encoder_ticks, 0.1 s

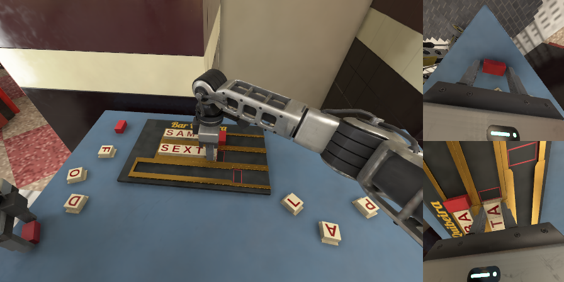R joints 67 5 -74 66 -116 93 153, 499 2 35, 0 0 -100, -100 10 0, 33. L joints 94 96 -118 124 75 -70 -31, 277 399 24, 0 0 -100, 88 47 0, 59. Torso joints 413. Base. Head 0 46. Camera 120 0 467, 70 0 -72, 0 -100 0
2815,2105,1211,2799,723,3108,3784,33,3113,3141,702,3462,2902,1252,1699,59,413,0,0,2048,2048,2570

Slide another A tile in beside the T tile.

2814,2103,1210,2798,722,3107,3786,48,3110,3139,700,3461,2899,1256,1700,34,413,0,0,2048,2047,2570
